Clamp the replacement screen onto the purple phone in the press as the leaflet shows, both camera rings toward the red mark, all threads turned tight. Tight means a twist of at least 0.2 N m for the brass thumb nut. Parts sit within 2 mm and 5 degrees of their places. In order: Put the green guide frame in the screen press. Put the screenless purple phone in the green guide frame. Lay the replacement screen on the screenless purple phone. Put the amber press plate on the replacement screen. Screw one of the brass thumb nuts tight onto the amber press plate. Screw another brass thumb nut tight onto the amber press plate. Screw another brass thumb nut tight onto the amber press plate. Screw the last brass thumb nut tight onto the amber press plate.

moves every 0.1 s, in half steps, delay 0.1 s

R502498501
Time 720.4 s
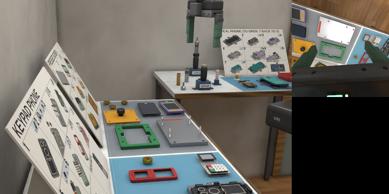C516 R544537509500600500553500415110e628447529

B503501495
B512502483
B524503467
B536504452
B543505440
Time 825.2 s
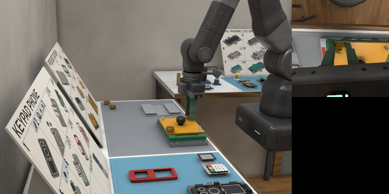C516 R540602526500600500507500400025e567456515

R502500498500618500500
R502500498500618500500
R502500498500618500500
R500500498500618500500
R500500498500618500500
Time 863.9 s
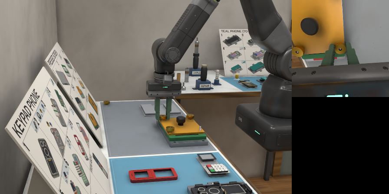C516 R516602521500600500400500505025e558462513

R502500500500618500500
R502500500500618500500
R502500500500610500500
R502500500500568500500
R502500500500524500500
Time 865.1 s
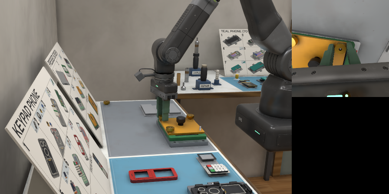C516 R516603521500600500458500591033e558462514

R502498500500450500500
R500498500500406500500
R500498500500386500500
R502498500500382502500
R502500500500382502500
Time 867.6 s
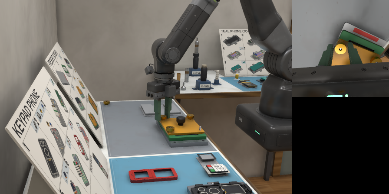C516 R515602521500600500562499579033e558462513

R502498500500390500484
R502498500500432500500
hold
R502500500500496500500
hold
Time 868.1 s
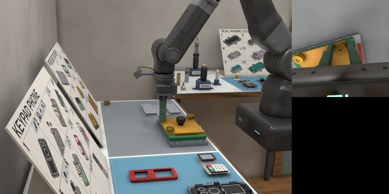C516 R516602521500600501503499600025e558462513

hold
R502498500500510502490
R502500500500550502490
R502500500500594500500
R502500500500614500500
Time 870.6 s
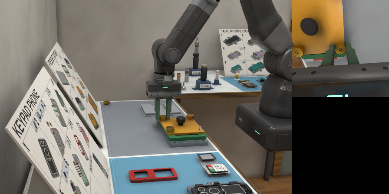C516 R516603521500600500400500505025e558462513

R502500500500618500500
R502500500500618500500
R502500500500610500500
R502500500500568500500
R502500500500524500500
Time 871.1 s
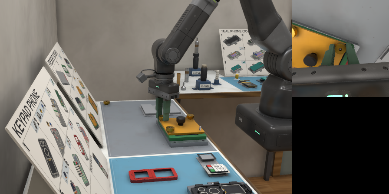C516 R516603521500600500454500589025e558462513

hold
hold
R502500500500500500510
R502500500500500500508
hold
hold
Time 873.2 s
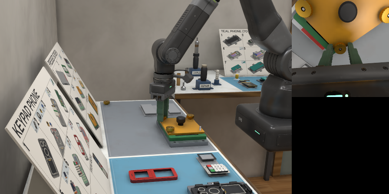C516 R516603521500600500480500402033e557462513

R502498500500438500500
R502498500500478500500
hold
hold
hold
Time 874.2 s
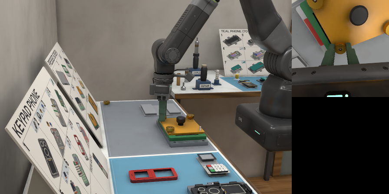C516 R516603521500600500464500407025e557462513

R502498500500608500500
R502498500500608500500
R502498500500610500500
R502498500500610500500
R502498500500608500500
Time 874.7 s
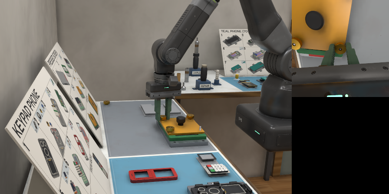C516 R516603522500600500401500483024e557462513

R502498500500608500500
R502498500500610500500
R502498500500610500500
R502498500500610500500
R502498500500602500500
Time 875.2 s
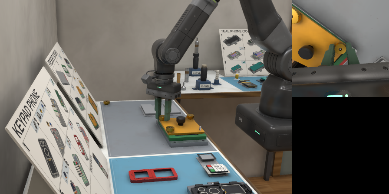C516 R516603522500600500434500575025e557462513

R502498500500564500500
R502498500502524500500
hold
hold
R500498500500502502513
hold
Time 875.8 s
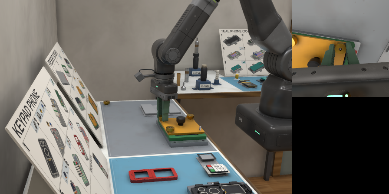C516 R516603522500600500458500591025e558462513

hold
R502498500500500500500
hold
R502500500
hold
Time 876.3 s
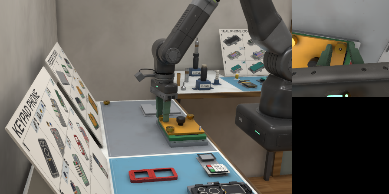C516 R516603522500600500458500591038e558462513

hold
hold
R502486500
R500472502
R494452511500492500500
R482440524500480500500
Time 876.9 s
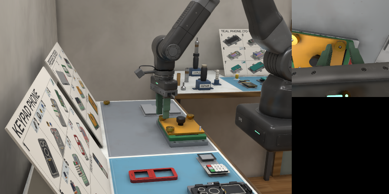C516 R515597522500600500456500590038e562459515

R463456547500458500500
R444480569500434500500
R436496578500416500500
R438498578500406500500
R441500574502402500500
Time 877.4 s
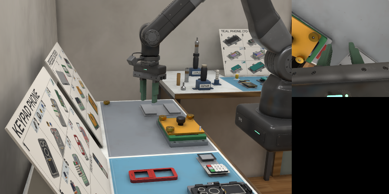C516 R500591540500600500411500546038e558461525

R444500569502402502500
R448498565500400502500
R450498566500400500500
R448498565502402500500
R448498563502402500500
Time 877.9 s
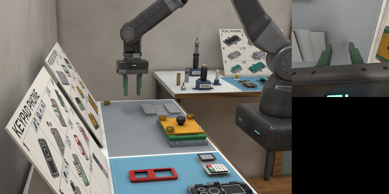C516 R485591559500600500411500455038e548469534

R448498565502402500500
R446498569500402502500
R441498572500402502500
R439500574502404500500
R439510574502416500500
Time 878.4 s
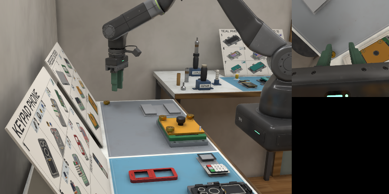C516 R469591578500600500482500402038e538480545

R444524569500430500500
R465546543500458500500
R485562518502484502500
R497550504502496502500
R502530498
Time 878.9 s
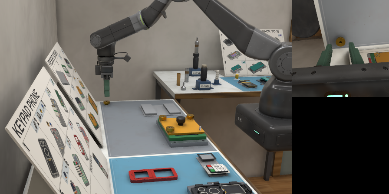C516 R460603589501600500517500401038e529494552

R502512498
hold
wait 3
R503496496
hold
hold
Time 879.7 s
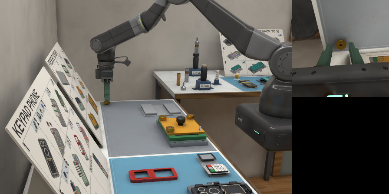C516 R461605588500600500516500401038e529495552

hold
R502508498
R500516498
R500518498
R500516498
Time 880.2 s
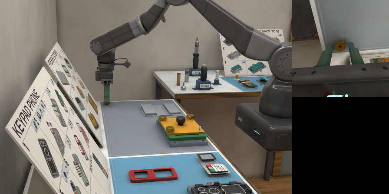C516 R460608588500600500516500401038e528497552

R502512498
R502508498
hold
hold
R502498500500500500479
hold
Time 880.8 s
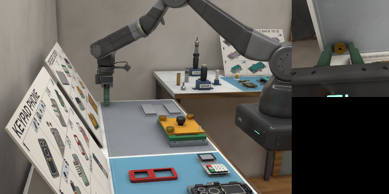C516 R460610588500600500516500401038e527498552

R502498498
hold
hold
hold
hold
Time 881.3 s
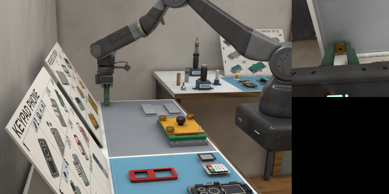C516 R460610588500600500516500401025e527498552

hold
R502486498
R502468498500498500500
R502442498500490500500
R505422495500480500500
R526428475500464500500
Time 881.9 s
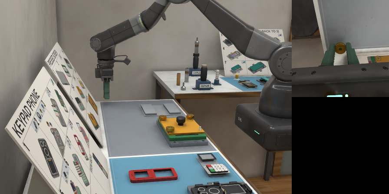C516 R461599588500600500524500403025e531492551

R548446450500450500500
R564470433500438500500
R572490423500430500500
R574498422500424500500
R576498422500418500500
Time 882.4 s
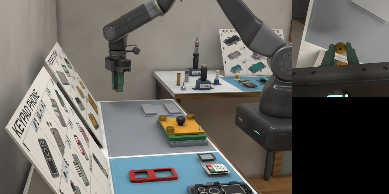C516 R477592570500600500575500434025e543475541

R576498420500412500500
R576498420500410500500
R576498422500408500500
R576498422500404500500
R574498422500404500500
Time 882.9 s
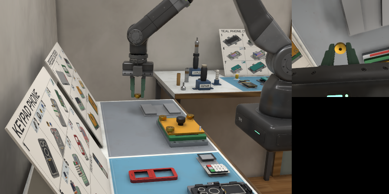C516 R497592549500600500599500515025e555463529

R574498422500404500500
R576498422500404498500
R576498422500406498500
R576498422498410500500
R576498424498414500500
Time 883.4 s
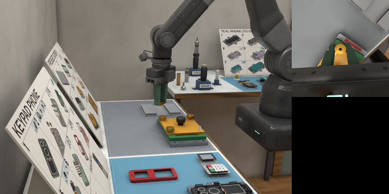C516 R518592527500600500550500587025e567456518

R576500424500420500500
R574500422500424500500
R574498422498430500500
R573500426498438498500
R564512435498452498500
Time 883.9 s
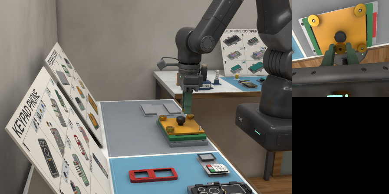C516 R538592506500600501482499598025e580451508

R550524449498466500500
R529526470498482500500
R510524489
hold
R500504502
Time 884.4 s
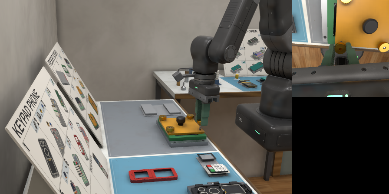C516 R545598499500600500466500594025e578453501

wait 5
R500500502
hold
hold
hold
R500502502500502500500
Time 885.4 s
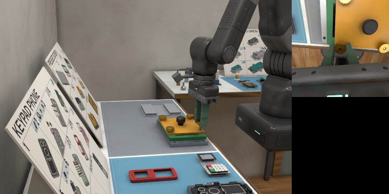C516 R545598499500600500467500594025e578453501

R498504502
R498508502
R500510500
R502512500
R502512500502508500500
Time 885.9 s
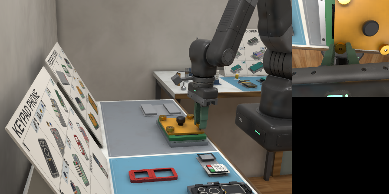C516 R544601499500600500468500595025e575455499

R502508502500550500500
R500502500500594500500
R500502502500614500500
R500502502500618500500
R502502502500620500500
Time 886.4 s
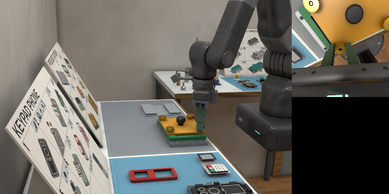C516 R544602499500600500546500589025e574455499

R502502500500620500500
R502502500500620500500
R502502500500620500500
R502502500500620500500
R502502500500620500500
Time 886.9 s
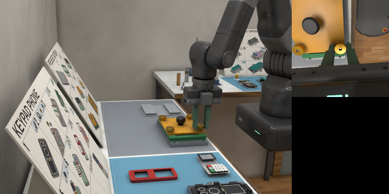C516 R544602499500600500600500497025e575455499

R502502500500620500500
R502502500500618500500
R502502500500618500500
R502502500500620500500
R502502500500620500500
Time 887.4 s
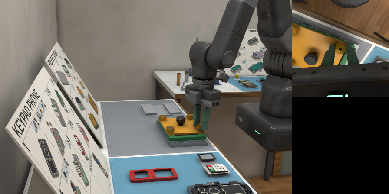C516 R544602499500600500541500409025e575455499

R500502500500620500500
R500502500500620500500
R500502500500620500500
R500502500500618500500
R500502500500618500500
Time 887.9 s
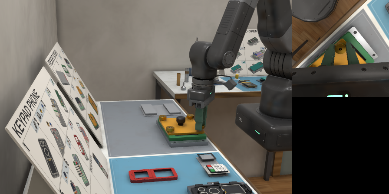C516 R544602499500600500436500423025e574455499

R500502500500620500500
R500502500500620500500
R500502500500620500500
R500502500500620500500
R500502500500620500500
